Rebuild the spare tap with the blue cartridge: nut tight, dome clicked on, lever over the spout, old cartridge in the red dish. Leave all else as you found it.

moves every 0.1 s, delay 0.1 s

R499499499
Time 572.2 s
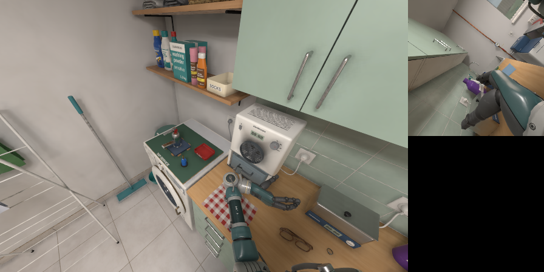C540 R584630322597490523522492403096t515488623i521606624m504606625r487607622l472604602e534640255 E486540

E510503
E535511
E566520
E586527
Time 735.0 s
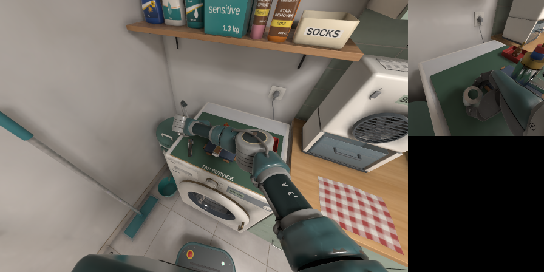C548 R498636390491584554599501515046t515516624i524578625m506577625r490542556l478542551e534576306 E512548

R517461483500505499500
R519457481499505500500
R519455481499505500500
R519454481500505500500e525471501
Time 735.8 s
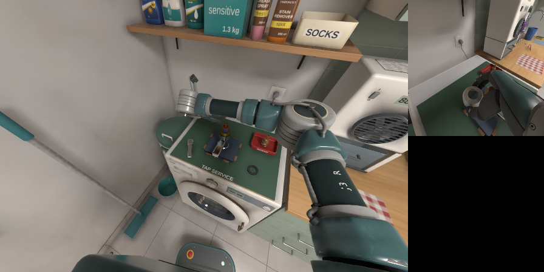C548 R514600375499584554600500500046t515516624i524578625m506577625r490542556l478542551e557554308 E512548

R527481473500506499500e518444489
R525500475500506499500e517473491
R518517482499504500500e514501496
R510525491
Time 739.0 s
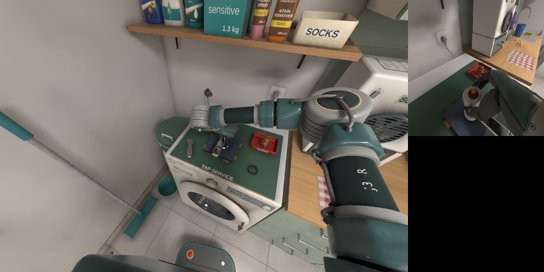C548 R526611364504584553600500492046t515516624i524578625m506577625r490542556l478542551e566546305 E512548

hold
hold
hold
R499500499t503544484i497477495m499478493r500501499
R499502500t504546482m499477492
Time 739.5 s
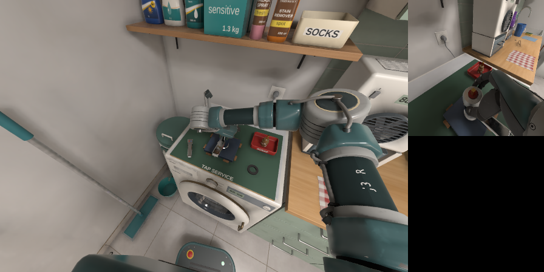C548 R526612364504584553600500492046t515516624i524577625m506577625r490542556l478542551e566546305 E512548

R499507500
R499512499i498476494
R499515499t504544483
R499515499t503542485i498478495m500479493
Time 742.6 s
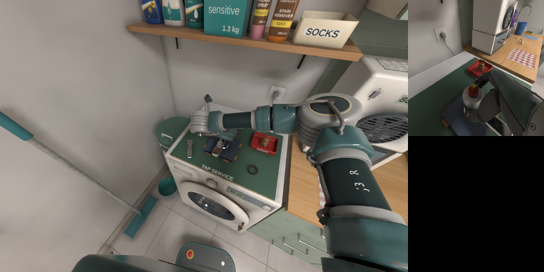C548 R526616364504584554600500492066t516506624i524587626m506587625r490542558l478540554e565549306 E512548

Rt499499501i500501500l501499504
Rt500501500i500499500r500498503
R499498499r500498503l500501503
R499491499r500499503l500500502
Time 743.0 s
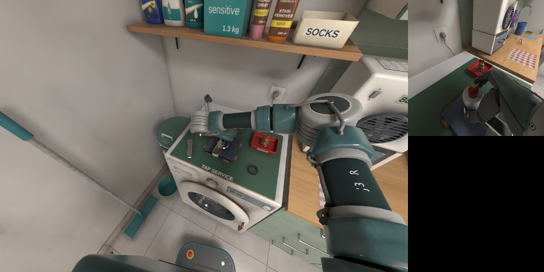C548 R526616364504584553600500492071t515504624i524590625m506590625r490540563l479539558e565549306 E512548

R499482499t500503500i500497500m500497500r500501503
R498475499501500500500t500508500i500492500m500492500
R497470499t500502500i500499500m500499500
R493464499502499500500t501516499i499493500m500493499r500500499l501500499
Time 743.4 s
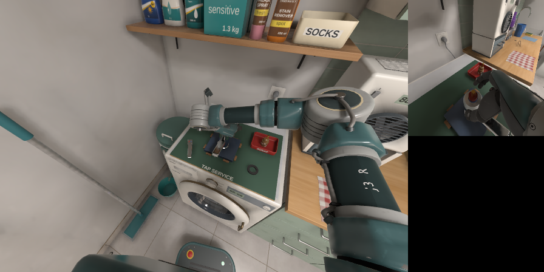C548 R526608364504584554600500492060t515509624i524584625m506584625r490540566l478539559e566545305 E512548

R485462498503498500500t500502500i500497500m500498500r499500500l501500500
R470472496504498500500t500504500i500495500m500495500e480480502
R457485495504498500500t500504500i500497500e464484506
R451499495504498499500t501526495i499488499m500488498r500500498l500501498e460498508
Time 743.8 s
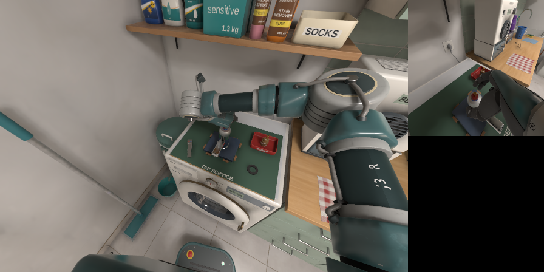C548 R516595363502581558600501494050t515515624i524580625m506581625r490540566l479539559e562536305 E512548

R452510495503497500500t499500500i500498500m500499500r501500500l500501500e465521510
R458523495503497500500t499492501m500501501l500500501e472543510
R466532496504498500500r500500501e478554507
R472539496504498500500
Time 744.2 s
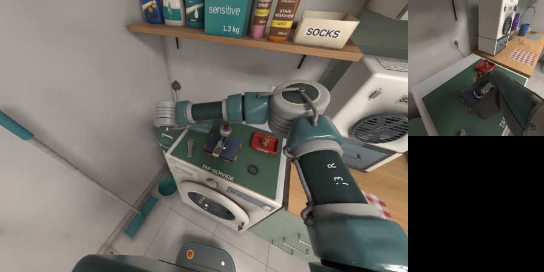C548 R498601362501579562600500498043t515519624i523577625m506578625r490540566l479539559e548544309 E512548

R477543496504498501500e482551499
R479544496503498501500e484552496
R480544496503498500500e482546493
R481539497503497500500e484539491
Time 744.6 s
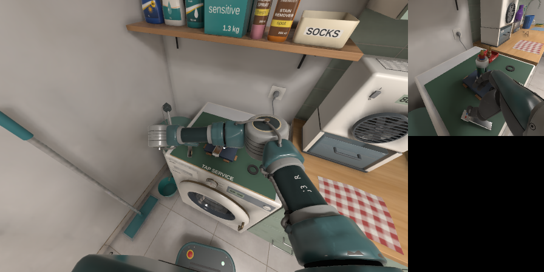C548 R488619361499576565600501500046t515516624i523577625m506578625r490540566l479539560e539565309 E512548

R485534498503498500500e486534490
R490525501e489526491
R494518503e493515494
R498509502e497507497
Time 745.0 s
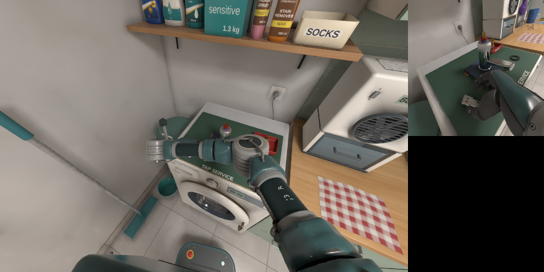C548 R482633361498574567600501502046t515516624i523577625m506578625r490540566l479539560e533580305 E512548

hold
hold
hold
hold
hold
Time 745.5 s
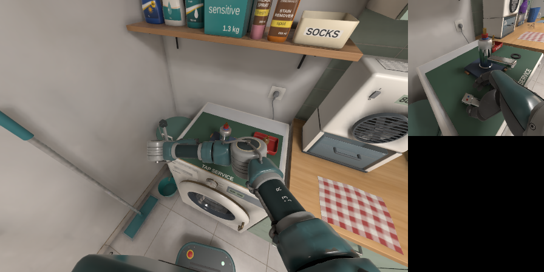C548 R482634362498574568600501503046t515516624i523577625m506578625r490540566l479539560e532582304 E512548

hold
hold
R501500499
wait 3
R499505503
R499511508
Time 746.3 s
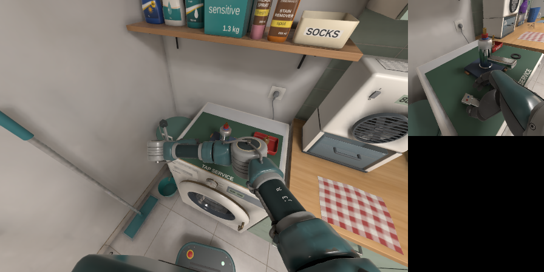C548 R482635362498574568600501502046t515516624i523577625m506578625r490540566l479539560e532582304 E512548

R500514510500501500500
R500514509
R500512508
R500509506500501500500
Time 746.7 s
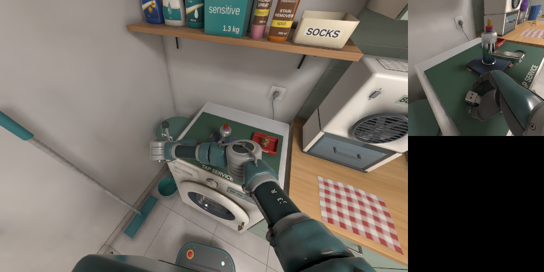C548 R482641367498574567600501501046t515516624i523577625m506578625r490540566l479539560e529584303 E512548

R500504503
hold
hold
Rt500504500i500497500m500497500
Rt500509500i500492500m500492500
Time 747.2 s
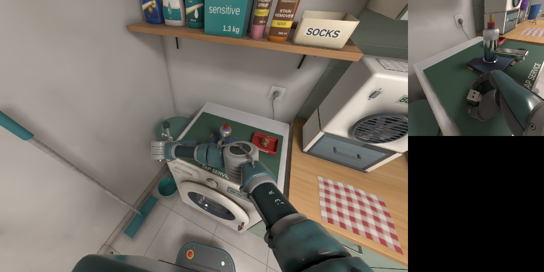C548 R482643368499574567600501501046t515516624i523577625m506578625r490540566l479539560e527585302 E512548

Rt500512500i500488500m500488500
Rt500511500i500489500m500488500
Rt501505499i500497499m500497499l500500499
Rt501513496i499495498m500496497r500500498l500500497
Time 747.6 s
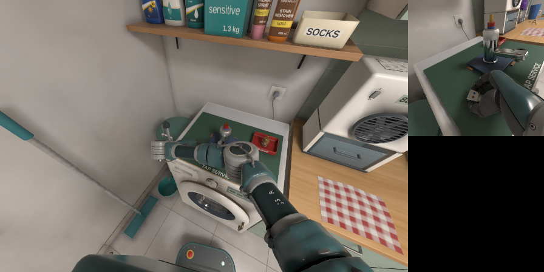C548 R482643368499574567600501501025t515526625i524566626m506566626r490540566l479539560e527585302 E512548

Rt502521493i499491497m500492496r500500497l501500497
Rt502521493i499490497r500500497
Ri499488497m500490497r500500497l501501497
Rr500500497
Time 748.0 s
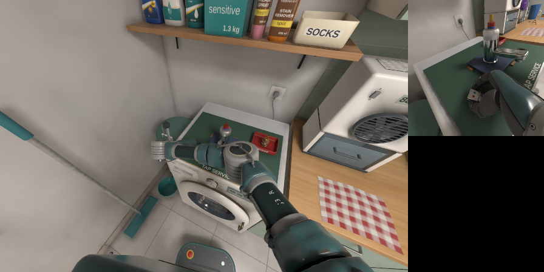C548 R482643368499574567600501501023t515529624i524567625m506567625r490540563l479539557e527585302 E512548

Rm499489496r500500497l500500498
Rr500500497l500500498
hold
Rr500501498l500501498
hold
R500498499
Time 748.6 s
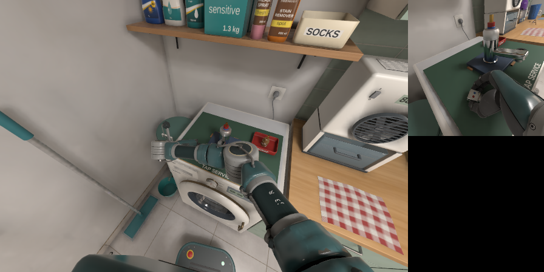C548 R482643368499574567600501501023t515529624i524566625m506567625r490540558l479540552e527585302 E512548

R500493499r500501499l500501499
R501486499
R504482499499501500500
R509480498498503500500i498489497r499501499
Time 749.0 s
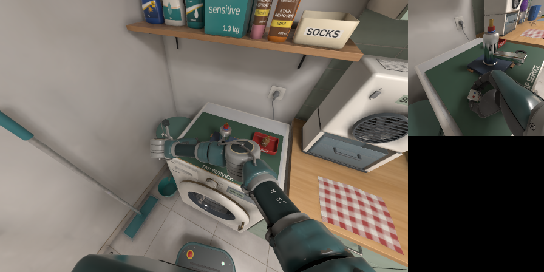C548 R483639368499574567600501500023t515529624i524566625m506567625r490541557l478542551e528584303 E512548

R516474498498506500500
R523469497497509501500
R526464497495510501500
R528463497495511501500e519477507
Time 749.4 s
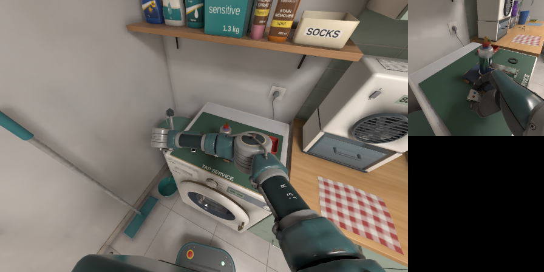C548 R490627367505577564600502490023t515529624i524566625m506566625r490542556l478542551e534578306 E512548

R529462497495511500500e516463509
R529462498495511500500e515451508
R529462498495512501500e514449505
R529462497495512501500
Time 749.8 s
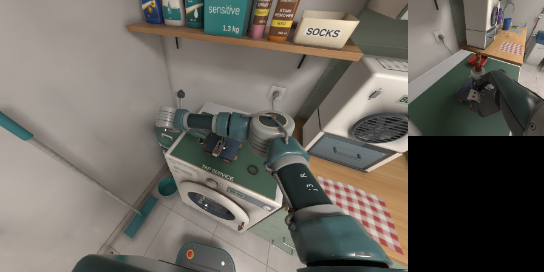C548 R503611366514581556597501474023t515529624i524566625m506566625r490542556l478542551e541563309 E512548

R530464497494512500500e512455498
R532468498494512501500e512456496
R532477498495510501500e515469495
R530486497496507500500e514481496
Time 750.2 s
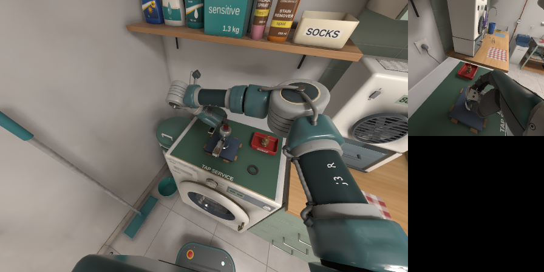C548 R517597365521586547591501458023t515529624i524566625m506566625r490542556l478542551e547543309 E512548

R524495497498505500500e511488497
R515501498499504500500e506494498
R506502498e501498500
R501500499
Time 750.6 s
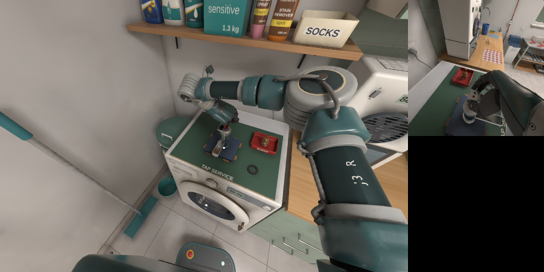C548 R526595364524587542588499452023t515529624i524566625m506566625r490542556l478542551e552537307 E512548

hold
hold
R497500500
R495501500e492498501
R496503500e492495500
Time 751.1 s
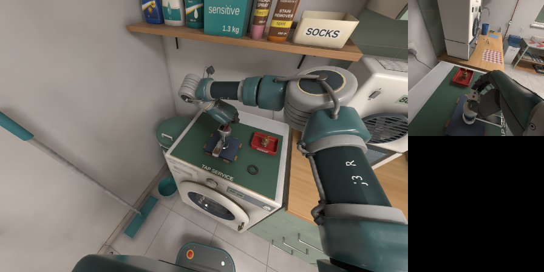C548 R526596364524587542587499452023t515529624i524566625m506566625r490542556l478542551e552537307 E512548

R498504499e494496500
R500503499
hold
hold
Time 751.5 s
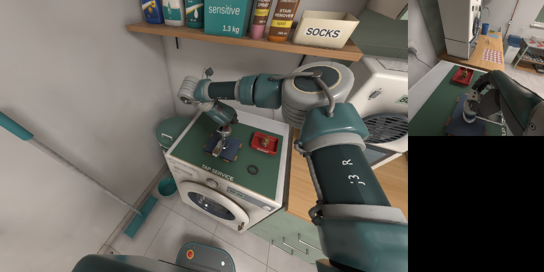C548 R525597364524587542588499452023t515529624i524566625m506566625r490542556l478542551e550535307 E512548

hold
hold
hold
R498499498
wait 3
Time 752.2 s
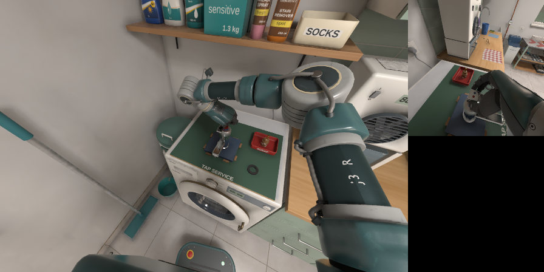C548 R525597364524587542588499452023t515529624i524566625m506566625r490542556l478542551e550535307 E512548

R499500499
R499500500
R499502500
R499504499
R499506498
R499505498e501510502
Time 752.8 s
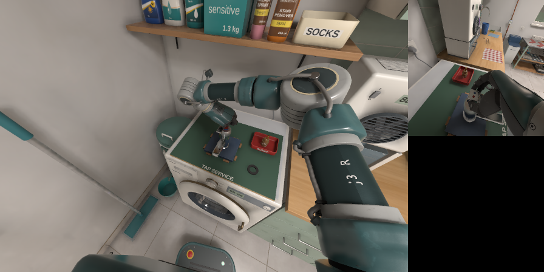C548 R525599364524587542588499452023t515529624i524566625m506566625r490542556l478542551e550536307 E512548

R499503499
hold
hold
hold
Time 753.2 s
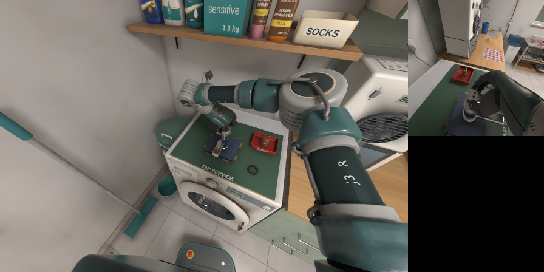C548 R525600364524587542588499452023t515529624i524566625m506567625r490542556l478542551e551538307 E512548

R499502499
R499505499
R499507499
R499506499
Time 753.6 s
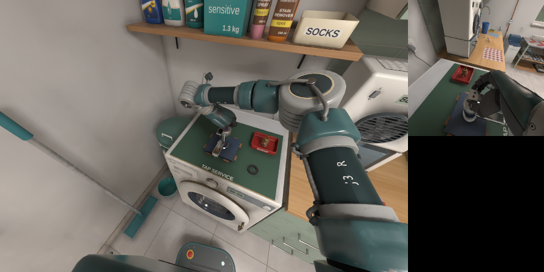C548 R525602364524587542587499452023t515529624i524566625m506567625r490542556l478542551e551539308 E512548

R499504499
hold
hold
R499500499
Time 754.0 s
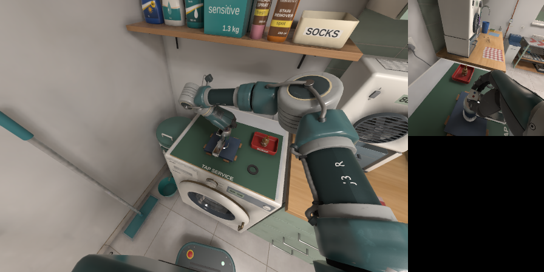C548 R525603364524587542587499452023t515529624i524566625m506566625r490542556l478542551e551539308 E512548

R499499499t502515496i499491498m500493498r500501499
Rt501505499i500497499m500497499r500501500
R499499499t500499500i500501500m500501500r500499500
Rt500499500i500501500r500499500
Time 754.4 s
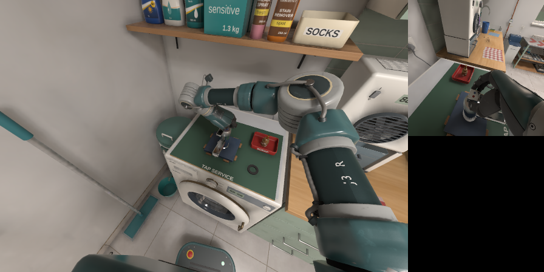C548 R525603364524587542588499452024t515528624i524567625m506567625r490543556l478542551e551539308 E512548

Rt500499500i500502500m500502500
Rt500498500i500502500m500502500
Rt500494500i500505500m500505500r500500502l500499501
Rt500490500i500508500m500508500r500499504
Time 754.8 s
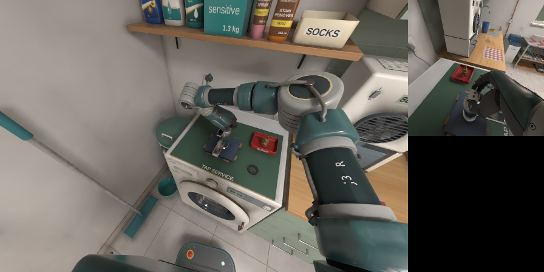C548 R525603364524587542588499452029t515526624i524570625m506570625r490542556l478542551e551539308 E512548

Rl501498505
Rr500499506l501499504
hold
Rr500500504l500500502
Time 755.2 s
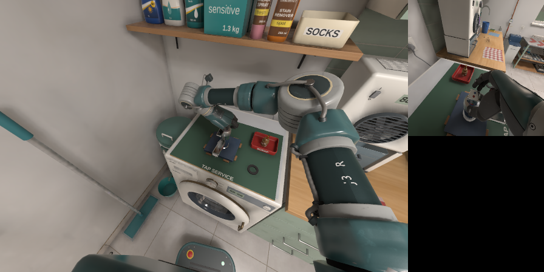C548 R525603364524587542588499452046t515517624i524577625m506577625r490540562l479540556e551539308 E512548

Rr500500502
Rr500500502l500500502
R499498499
R499490498l500500502
R498481497t500497500i500503500m500503500
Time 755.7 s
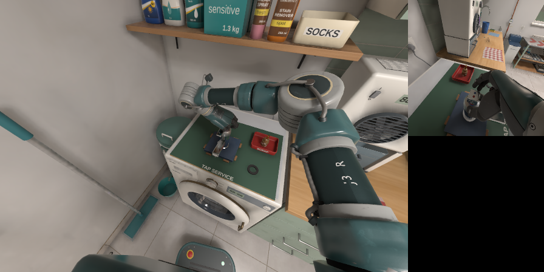C548 R525602364524587542588499452046t515516624i524577625m506577625r490540566l478540558e551539308 E512548

R496475493t500491500i500508500m500508500l501500501e498482497
R491472488t500487500i500513500m500513500e497481496
R479473482m500510500
R467477477e480485498
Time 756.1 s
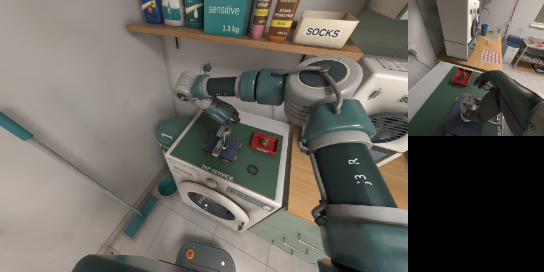C548 R522591361524587542588499452067t515506624i524588626m506588625r490540566l479540559e550532306 E512548

R459484476e469482497
R456491476e464484496
R459495478e466490496
R466495482e471494496
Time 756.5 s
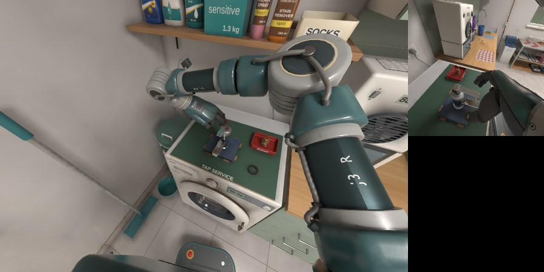C548 R505585351524587542588499452073t515503624i524591625m506591625r490540566l479540559e540525305 E512548

R476496487e479495496
R484497491e485497497
R492499495
R498500497
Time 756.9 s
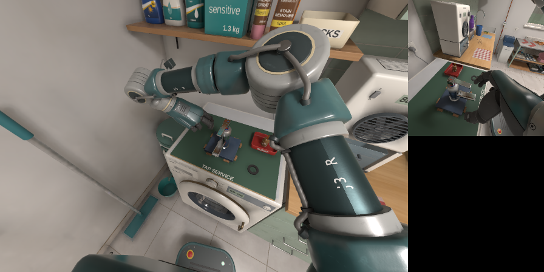C548 R495584346524587542588499452073t515503624i524591625m506591625r490540566l479540559e530522303 E512548

hold
hold
hold
hold
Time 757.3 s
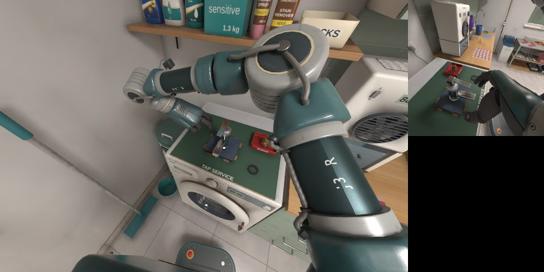C548 R495584346524587542588499452073t515503624i524591625m506591625r490540566l479540559e529522303 E512548

hold
hold
hold
hold
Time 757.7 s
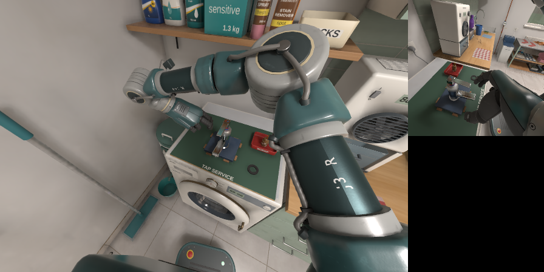C548 R495584346524587542588499452073t515503624i524591625m506591625r490540566l479540559e529522303 E512548

hold
hold
hold
hold
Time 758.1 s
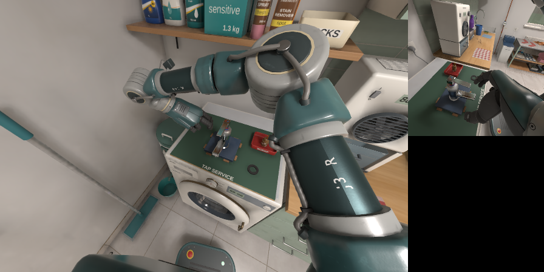C548 R495584346524587542588499452073t515503624i524591625m506591625r490540566l479540559e529522303 E512548

done
